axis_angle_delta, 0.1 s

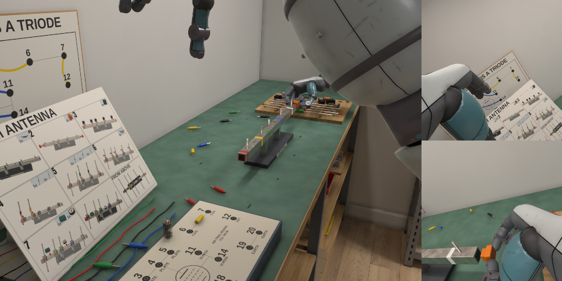R 645 -382 72, 3 78 -62, 100 -4 1, 8, tips 24 37 133, 28 76 136, 8 56 79. L 625 547 452, 42 -7 -91, -89 16 -42, 119, tips 21 14 152, 30 -130 154, 6 -130 154. Base. Camera 286 1056 498, 42 -83 -37, -89 -45 0

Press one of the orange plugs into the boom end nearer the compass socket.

right position: 0.0 0.8 -0.6; rotation: 0.73 -0.54 0.41 1.2; gripper: 0.0; thumb: 0.2 0.7 -0.2; index: 0.0 -0.7 -0.3; middle: 0.0 0.0 -0.1
left position: 0.0 0.0 0.0; thumb: 0.0 0.0 0.0
base: 0.0 0.0 0.0
